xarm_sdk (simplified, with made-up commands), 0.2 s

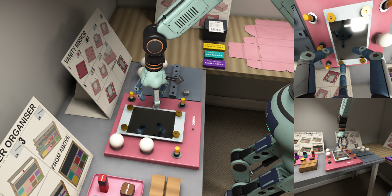R 508 77 126, 0 0 -100, 62 78 0, 56, tips 0 -37 146, 31 18 146, -31 18 146. Base. Camera 407 822 841, 12 -72 -68, -99 -17 1
arm.set_servo_cartesian([508.4, 77.1, 126.0, -180.0, 0.3, 141.6])
arm.set_gripper_position(337)
arm.move_thumb(0.0, -36.6, 146.3)
arm.move_index(30.9, 18.2, 146.0)
arm.move_middle(-31.1, 18.1, 146.4)
base.move(0.0, 0.0, 0.0)

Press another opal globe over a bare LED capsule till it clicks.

arm.set_servo_cartesian([510.1, 24.7, 122.0, -179.9, 0.5, 139.6])
arm.move_thumb(0.0, -36.6, 146.2)
arm.move_index(30.4, 18.5, 146.0)
arm.move_middle(-31.4, 18.1, 146.4)
